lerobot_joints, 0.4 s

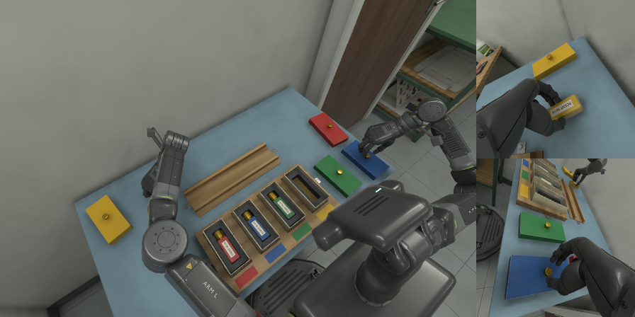R joints 146 111 -104 111 117 -96 -50, 322 -456 864, 0 0 -100, 50 86 0, 27, tips 15 26 124, 23 68 125, 6 68 125, -10 40 66, -22 39 60. L joints 117 17 -110 54 78 -106 136, 678 254 832, 14 3 -99, 21 -98 0, 30, tips 15 -24 125, 24 -69 125, 6 -69 125, -10 -40 66, -21 -39 60. Torso joints 126. Base. Camera 206 227 1586, 45 -31 -84, -58 -81 -1
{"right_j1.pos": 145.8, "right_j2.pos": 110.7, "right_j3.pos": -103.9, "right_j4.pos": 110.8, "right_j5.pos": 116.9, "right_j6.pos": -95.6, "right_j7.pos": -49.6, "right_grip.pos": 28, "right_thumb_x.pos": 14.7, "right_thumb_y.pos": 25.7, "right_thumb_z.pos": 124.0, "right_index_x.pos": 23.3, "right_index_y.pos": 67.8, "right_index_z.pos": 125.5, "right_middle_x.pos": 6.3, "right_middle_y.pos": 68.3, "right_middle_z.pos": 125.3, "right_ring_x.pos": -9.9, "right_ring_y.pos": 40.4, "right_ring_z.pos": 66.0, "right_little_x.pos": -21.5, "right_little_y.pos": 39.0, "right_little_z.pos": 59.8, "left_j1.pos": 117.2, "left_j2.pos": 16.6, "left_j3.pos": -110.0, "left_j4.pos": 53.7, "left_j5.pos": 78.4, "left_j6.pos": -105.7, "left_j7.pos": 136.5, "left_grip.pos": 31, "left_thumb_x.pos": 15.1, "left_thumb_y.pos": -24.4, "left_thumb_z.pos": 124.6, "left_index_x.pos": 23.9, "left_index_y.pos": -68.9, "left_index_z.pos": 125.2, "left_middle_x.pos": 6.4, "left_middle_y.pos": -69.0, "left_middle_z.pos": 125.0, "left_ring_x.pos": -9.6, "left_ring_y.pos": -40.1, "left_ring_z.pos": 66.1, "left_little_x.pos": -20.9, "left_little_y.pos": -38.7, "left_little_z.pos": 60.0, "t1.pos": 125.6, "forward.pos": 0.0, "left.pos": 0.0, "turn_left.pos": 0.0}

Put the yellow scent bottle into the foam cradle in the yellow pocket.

{"right_j1.pos": 145.8, "right_j2.pos": 110.7, "right_j3.pos": -103.9, "right_j4.pos": 110.8, "right_j5.pos": 116.9, "right_j6.pos": -95.6, "right_j7.pos": -49.6, "right_grip.pos": 29, "right_thumb_x.pos": 14.7, "right_thumb_y.pos": 25.5, "right_thumb_z.pos": 124.0, "right_index_x.pos": 23.4, "right_index_y.pos": 67.3, "right_index_z.pos": 125.1, "right_middle_x.pos": 6.3, "right_middle_y.pos": 68.5, "right_middle_z.pos": 125.4, "right_ring_x.pos": -9.9, "right_ring_y.pos": 40.5, "right_ring_z.pos": 65.9, "right_little_x.pos": -21.3, "right_little_y.pos": 39.0, "right_little_z.pos": 59.9, "left_j1.pos": 117.0, "left_j2.pos": 16.6, "left_j3.pos": -110.0, "left_j4.pos": 53.7, "left_j5.pos": 78.3, "left_j6.pos": -105.6, "left_j7.pos": 136.5, "left_grip.pos": 13, "left_thumb_x.pos": 16.3, "left_thumb_y.pos": -40.1, "left_thumb_z.pos": 119.9, "left_index_x.pos": 22.7, "left_index_y.pos": -62.7, "left_index_z.pos": 123.0, "left_middle_x.pos": 6.5, "left_middle_y.pos": -63.1, "left_middle_z.pos": 122.7, "left_ring_x.pos": -9.6, "left_ring_y.pos": -40.1, "left_ring_z.pos": 63.1, "left_little_x.pos": -20.9, "left_little_y.pos": -38.7, "left_little_z.pos": 56.8, "t1.pos": 125.6, "forward.pos": 0.0, "left.pos": 0.0, "turn_left.pos": 0.0}
